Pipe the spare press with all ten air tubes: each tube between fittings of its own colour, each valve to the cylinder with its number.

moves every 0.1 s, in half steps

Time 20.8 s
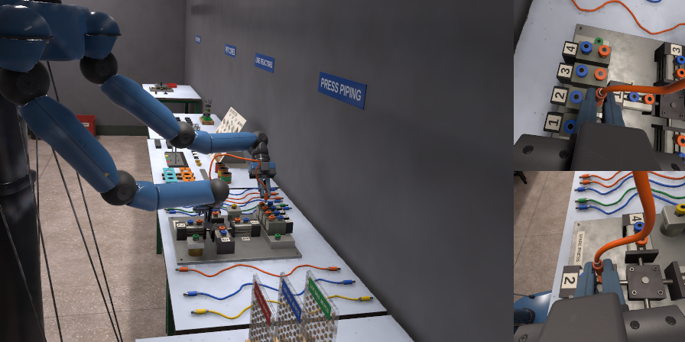C517 R458662651470558575593500537012e412613562 L517655673516576437403500475012e438599672

R500516500 L500516500
L500508500
hold
hold
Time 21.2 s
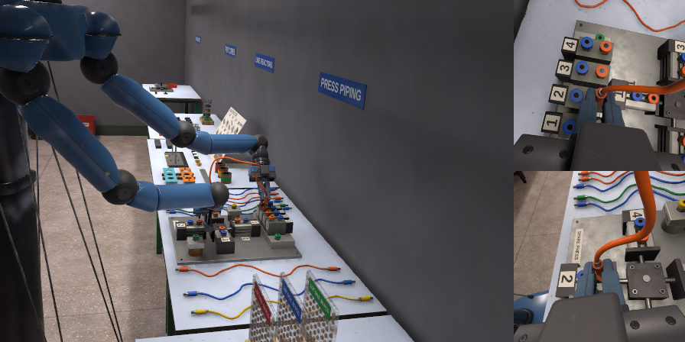C517 R458664652470558575593500537012e412613563 L517657673516576437403500475012e438599672

hold
R500500500
L500500500500502502500
R500504500 L498502502
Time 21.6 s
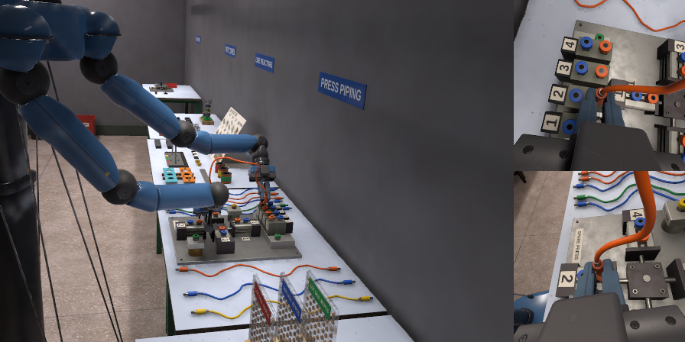C517 R458664652470558575593500537012e412613563 L517657673515576437403500476012e439598672

R500508502500502500500 L498504502
R500510502 L496508500
R500510500 L498510500
R500510500498500500500 L500510500502500500500
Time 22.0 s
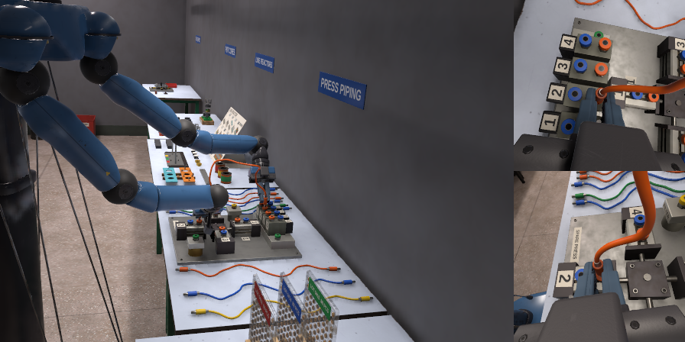C517 R458666652470558576593500536012e412612563 L517659673515576437403500476012e439597673

R500510500 L500510500
hold
hold
R500516500 L498514500502500502500
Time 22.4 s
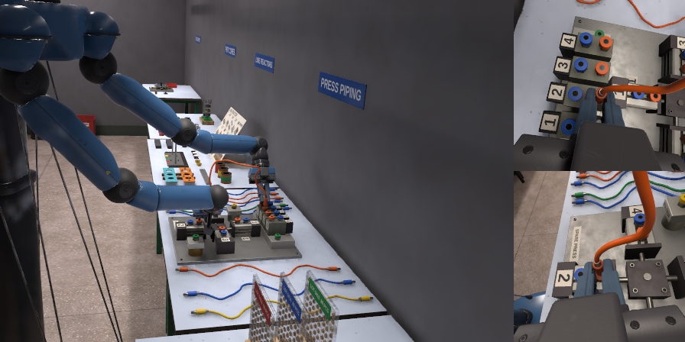C517 R458667652470558576593500536012e413612563 L517659673515577438403500476012e439597673

R500524498496500500500 L498522500
R500526498494500498500 L498528502504500502500
R500534498492500498500 L498534502506500504500
R500542498490500498500 L498540502508500506500
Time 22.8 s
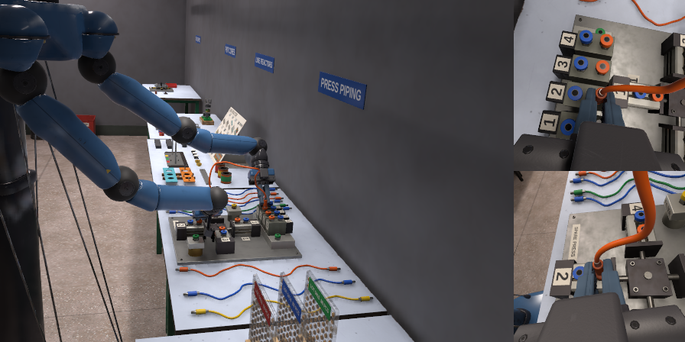C517 R458669652471559575593499536012e414610564 L517661673516577439403501476012e441595673

R500542498 L498546502
hold
R500542498 L498540502506500506500
hold
